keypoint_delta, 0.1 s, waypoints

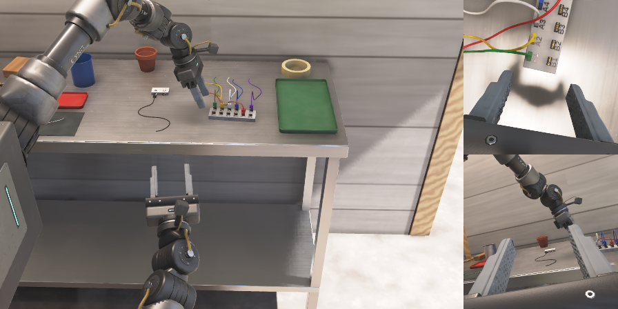R -132 754 934, -11 -36 93, 99 0 11, 60. L -81 834 1381, 34 94 -4, -10 0 -99, 60. Camera 896, 0 60 80, 100 0 0

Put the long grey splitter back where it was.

R500500500500499498500500499 L485458491500499500500499500
